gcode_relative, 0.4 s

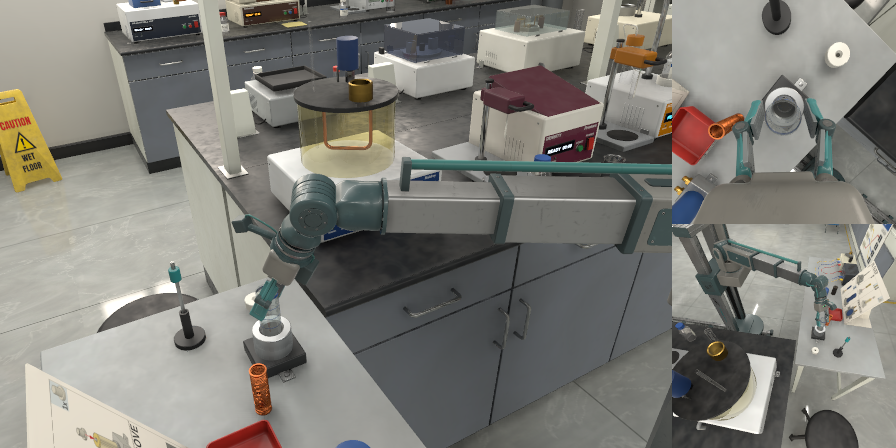R 794 -433 132, 29 -33 -90, -74 -67 0, 52. Base. Camera 1007 270 713, -38 -77 -51, -88 47 -4

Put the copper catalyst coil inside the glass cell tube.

G91 G1 X0.0 Y0.0 Z12.9 A0.0 B0.0 C0.0 S54.2
